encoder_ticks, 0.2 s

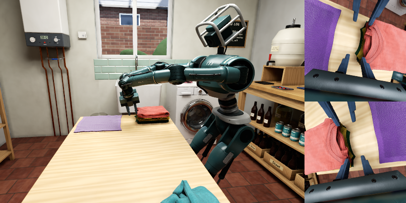R joints 89 21 -104 51 -59 80 -62, 571 -124 871, -20 32 -93, 98 0 -21, 34. L joints 92 1 -113 40 131 -76 -57, 569 -3 875, -19 -31 -93, -98 0 20, 34. Torso joints 354. Base. Camera 604 1072 1230, -14 -96 -26, -99 14 1
3065,2282,862,2633,1375,2957,1339,34,3092,2063,762,2503,3537,1180,1399,34,354,0,0,2048

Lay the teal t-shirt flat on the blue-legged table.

3067,2285,862,2641,1355,2922,1331,34,3095,2068,763,2512,3517,1215,1395,34,354,0,0,2048
